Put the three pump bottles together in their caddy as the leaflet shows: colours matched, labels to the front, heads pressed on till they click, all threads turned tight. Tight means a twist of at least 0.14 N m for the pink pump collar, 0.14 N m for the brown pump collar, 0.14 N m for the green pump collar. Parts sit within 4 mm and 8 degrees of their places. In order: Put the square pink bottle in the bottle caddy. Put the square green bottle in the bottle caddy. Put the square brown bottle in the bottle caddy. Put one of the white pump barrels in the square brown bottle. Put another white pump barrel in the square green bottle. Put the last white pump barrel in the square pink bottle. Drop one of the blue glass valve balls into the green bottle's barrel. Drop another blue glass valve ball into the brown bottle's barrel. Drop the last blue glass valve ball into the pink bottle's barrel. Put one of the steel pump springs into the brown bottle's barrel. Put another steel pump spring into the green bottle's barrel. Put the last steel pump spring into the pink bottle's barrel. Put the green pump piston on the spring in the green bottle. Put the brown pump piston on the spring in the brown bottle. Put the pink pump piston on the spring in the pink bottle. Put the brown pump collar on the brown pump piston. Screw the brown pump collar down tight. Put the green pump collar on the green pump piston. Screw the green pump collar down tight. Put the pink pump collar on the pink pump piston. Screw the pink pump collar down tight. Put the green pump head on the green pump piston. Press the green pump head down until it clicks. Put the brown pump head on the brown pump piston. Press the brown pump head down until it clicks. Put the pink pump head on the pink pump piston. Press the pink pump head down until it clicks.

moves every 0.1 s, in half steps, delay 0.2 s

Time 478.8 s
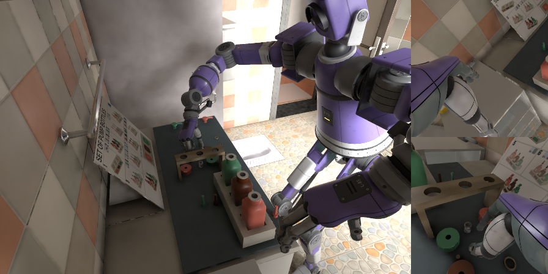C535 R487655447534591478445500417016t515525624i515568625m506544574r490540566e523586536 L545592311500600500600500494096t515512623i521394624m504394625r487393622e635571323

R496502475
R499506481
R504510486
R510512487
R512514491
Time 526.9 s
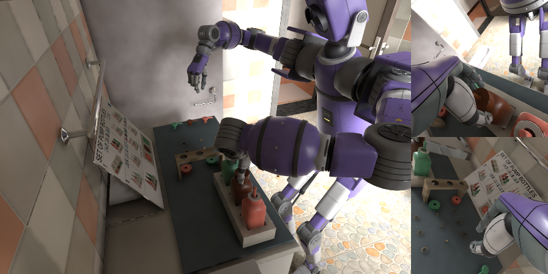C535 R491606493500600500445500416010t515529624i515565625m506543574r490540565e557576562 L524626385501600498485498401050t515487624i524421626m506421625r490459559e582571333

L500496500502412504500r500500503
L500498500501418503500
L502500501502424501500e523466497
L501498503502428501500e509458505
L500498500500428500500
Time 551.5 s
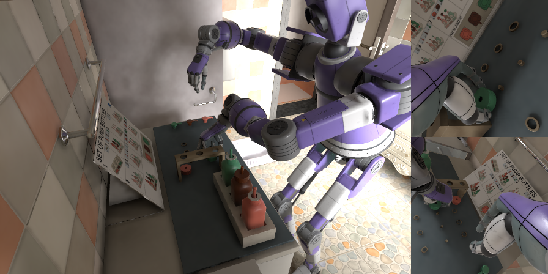C535 R491607494500600500445500416010t515529624i515565625m506543574r490540565e557575562 L501656444504595469599500511036t515480624i525429626m506430625r490459558e550602391

L500444500i497514497
L501422498t503475493i497514496m500511496r500499499
L503404495e484432488
L505390484500502500500t503474493i498515496e480390475
L516398461500504500500e491374448
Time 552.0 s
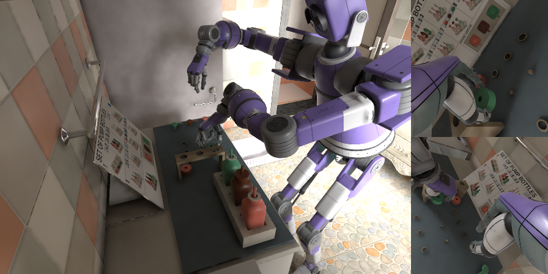C535 R491606494500600500445500416010t515529624i515565625m506543574r490540565e557576562 L500643444503595469599500511036t515480624i524429626m506430625r490457556e549598390

L529412434500506500500e508400426
L537430413499508497500e527420402
L541444401499510497500e542436392
L544450396499510497500e553454392
L543456398501508498500e562472397
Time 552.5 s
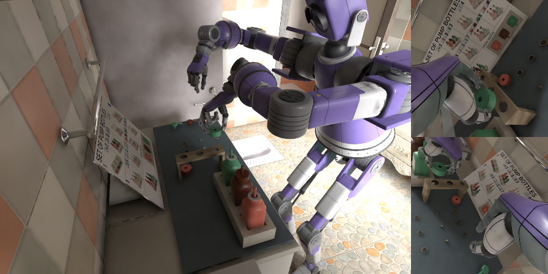C535 R491607494500600500445500416010t515529624i515565625m506543574r490540565e557575562 L505620434501595469600501507036t515480624i524429626m506430625r490457556e549571374

L539476409501508498500e563490407
L530498429498506499500e552504431
L517516459498504499500e531510463
L505528487
L500522500
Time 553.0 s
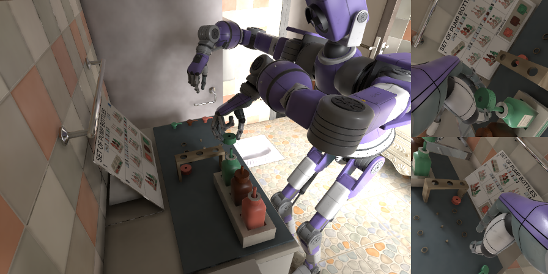C535 R491607493500600500445500416010t515529624i515565625m506543574r490540565e557576562 L516610407499595469600501498036t515480624i524429626m506430625r490457556e564565349

hold
hold
hold
L498502499
L498506499503500499500
L500510500
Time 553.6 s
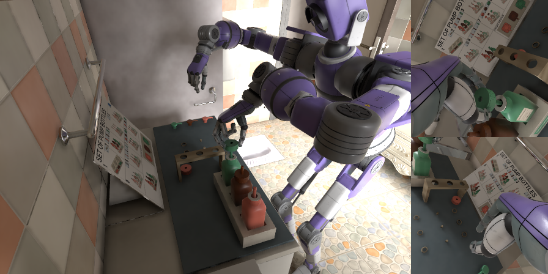C535 R491607494500600500445500416010t515529624i515565625m506543574r490540565e557575562 L517614406499595469600500498036t515480624i524429626m506430625r490457556e565567348

L500512500503500499500
L500512500502500501500
L500512500
L500512500
L500512500
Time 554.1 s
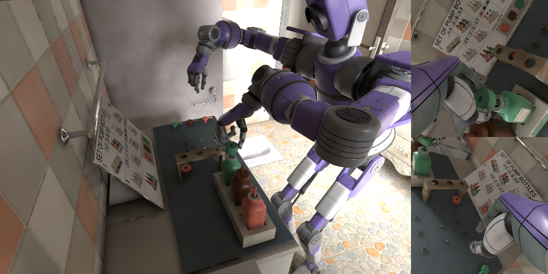C535 R491607494500600500445500416010t515529624i515565625m506543574r490540565e557575562 L517616406499596471600500498036t515480624i524429626m506430625r490457556e566569347

L500512500
L500512500
L500512500
L500512500
L502512501
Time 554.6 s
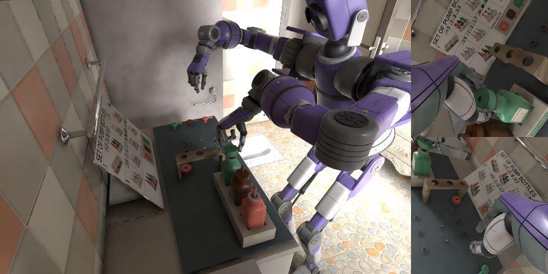C535 R491607494500600500445500416010t515529624i515565625m506543574r490540565e557575562 L517620406499596471600500498036t515480624i524429626m506430625r490457556e566571347

L502510501
L500510500
L500508500
L500506500
L502504501
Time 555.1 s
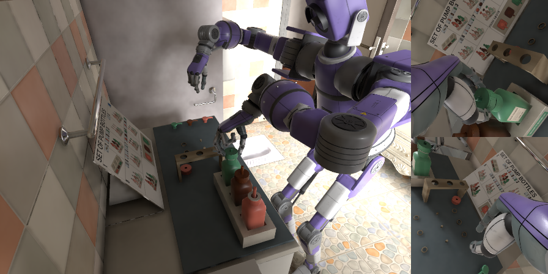C535 R491607494500600500445500416010t515529624i515565625m506543574r490540565e557575562 L517623406499596471600500498036t515480624i524429626m506430625r490457556e566573347

L502504501
L502508501
L500512500
L500500500
hold
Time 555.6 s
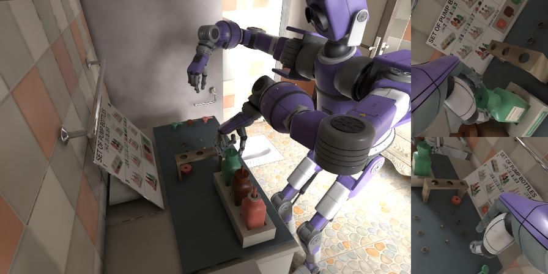C535 R491607494500600500445500416010t515529624i515565625m506543574r490540565e557575562 L517624406499596471600500498036t515480624i524429626m506430625r490457556e566574347

hold
hold
hold
hold
hold
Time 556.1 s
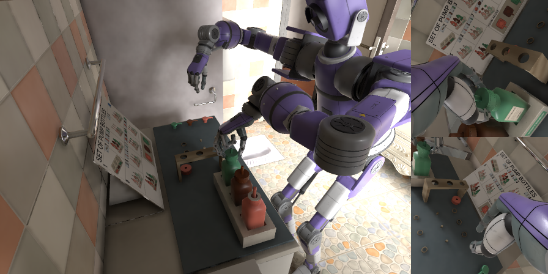C535 R491607494500600500445500416010t515529624i515565625m506543574r490540565e557575562 L517624406499596471600500498036t515480624i524429626m506430625r490457556e566574347

hold
L500504500
L500508500
L500508500
L500504500
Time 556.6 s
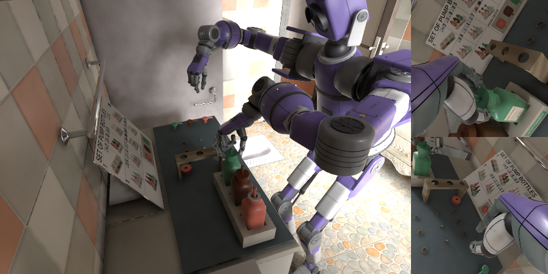C535 R491607494500600500445500416010t515529624i515565625m506543574r490540565e557575562 L517625406499596471600500498036t515480624i524429626m506430625r490457556e566574347

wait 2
Lt501486497i499508498m500506498
Lt499500500i500501500m500501500
Lt500501500i500499500m500499500
Lt500501500i500498500m500498500
Lt500501500i500498500m500497500
Lt500502500i500497500m500497500
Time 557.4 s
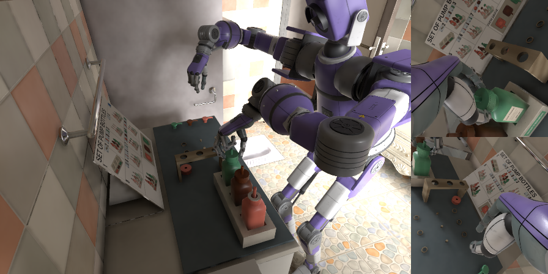C535 R491607494500600500445500416010t515529624i515565625m506543574r490540565e557575562 L517625406499596471600500498039t514483624i524428626m506429625r490457556e566575347

Lt500507500i500492500m500492500r500501504
L500500500503494499500i500492500m500492500r500503506
L498500499511462502500t501503500r500502507
L498498496521428503500r500501506e478514526
L498498496525412508500e474488529
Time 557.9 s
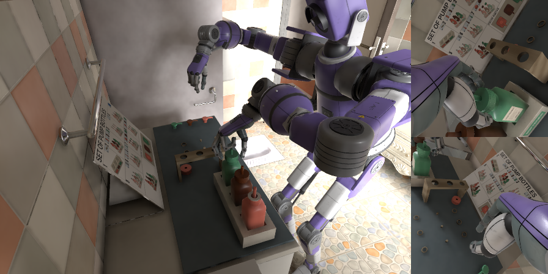C535 R491607494500600500445500416010t515529624i515565625m506543574r490540565e557575562 L517625406500596471600500499053t514488624i524420626m506421625r490459559e565575347

L499498495523410511500r500500502e475456532
L501498494520410514500r500500501e476442533
L502496497518416517500e480440535
L501498498510448510500
L500498500504482505500
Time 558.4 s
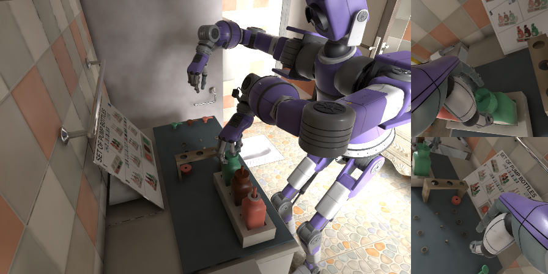C535 R491606494500600500445500416010t515529624i515565625m506543574r490540565e557575562 L517625405505600495573500568055t515488624i524418626m506418625r490460565e559569355

hold
L500500500500500500500
L500500500t500497500i500503500m500503500e500494500
Lt500495500i500505500m500505500e500482504
Li500505500
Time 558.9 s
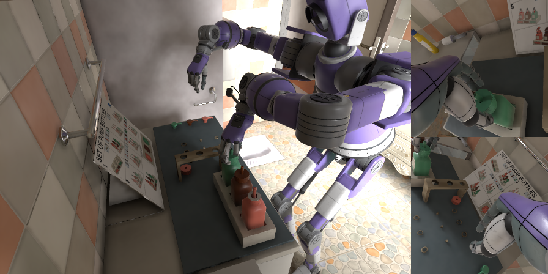C535 R491607494500600500445500416010t515529624i515565625m506543574r490540565e557575562 L517625405500600500555500583055t515488624i524418626m506418625r490460566e558566357

Lt500496500i500506500m500505500e501484503
L500500500500502500500t500496500i500506500m500505500
Lt500496500i500506500m500505500e502482501
Lt499496500i500506500m500505500e500478507
Lt499501500i500502500m500505500
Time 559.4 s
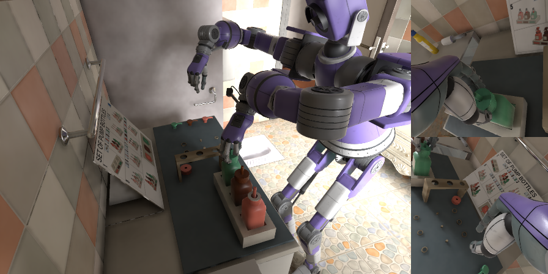C535 R491607494500600500445500416010t515529624i515565625m506543574r490540565e557575562 L517625406500600500556500583041t516482625i524427626m506427625r490460566e558562358

L500500500500508500500t500495499i499503499m500501499e505478499
L500502500500550500500t501486497i499506498m500504498r500500498e526482467
L500500500500592500500t502478496i499509498m500506498r500500497
L501500498501612498500t502478496i499511498m500508498r500500497
L501500498500620500500i499512497m500509497r500500497
